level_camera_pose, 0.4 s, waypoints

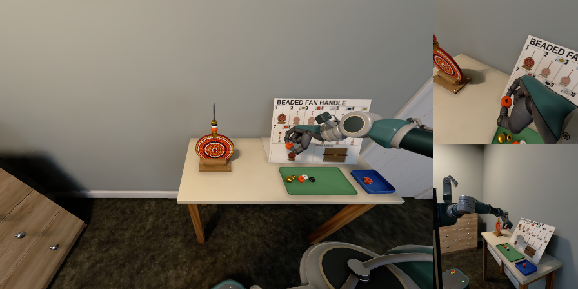R 277 396 418, -41 91 -4, -10 0 100, 13, tips 18 28 106, 17 65 108, 6 45 62, -10 42 57, -22 42 51. Base. Head -25 42. Camera 555, 0 67 74, 100 0 0
R569599355459591496490500600013t500500500i500500500m500500500r500500500l500500500 B500500500 E500500

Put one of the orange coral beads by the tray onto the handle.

R549583358457590497494500600000t500503498i501494498l501499500 E501500
